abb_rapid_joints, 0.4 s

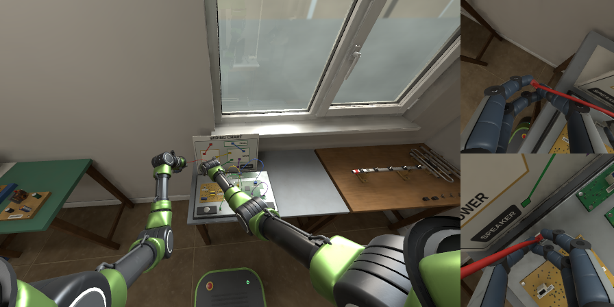R joints -28 36 45 5 -39 142, 695 66 821, 27 -22 -94, -56 -83 4, 0, tips 0 -8 144, 12 13 147, -12 -4 141. L joints 6 21 81 27 -72 98, 697 271 894, 33 25 -91, 44 -90 -9, 0, tips 0 7 142, 12 -14 148, -12 4 141. Torso joints 664. Base. Camera 113 -5 1668, 67 -5 -74, -7 -100 0
T_ROB_R: MoveAbsJ [-28.4,36.1,44.9,4.7,-38.9,142.2], vmax, fine, tool0;
T_ROB_R: g_MoveTo 0.0;
T_ROB_R: Set_thumb [0.0,-7.8,144.3];
T_ROB_R: Set_index [11.5,13.5,146.6];
T_ROB_R: Set_middle [-11.5,-3.5,141.2];
T_ROB_L: MoveAbsJ [6.3,21.1,81.3,27.3,-71.6,98.2], vmax, fine, tool0;
T_ROB_L: g_MoveTo 0.0;
T_ROB_L: Set_thumb [0.0,6.8,142.3];
T_ROB_L: Set_index [11.5,-14.5,147.9];
T_ROB_L: Set_middle [-11.5,4.1,141.1];
Set_torso [663.6];
Set_base [0.0,0.0,0.0];

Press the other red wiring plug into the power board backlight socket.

T_ROB_R: MoveAbsJ [-28.2,35.9,44.5,5.1,-38.5,141.8], vmax, fine, tool0;
T_ROB_R: Set_thumb [0.0,13.8,132.8];
T_ROB_R: Set_index [11.5,-20.6,126.4];
T_ROB_R: Set_middle [-11.5,-14.6,133.9];
T_ROB_L: MoveAbsJ [6.3,21.1,81.2,27.3,-71.6,98.2], vmax, fine, tool0;
T_ROB_L: Set_thumb [0.0,-16.9,127.7];
T_ROB_L: Set_index [11.5,14.5,133.6];
T_ROB_L: Set_middle [-11.5,14.9,134.3];
Set_base [0.0,0.1,0.0];
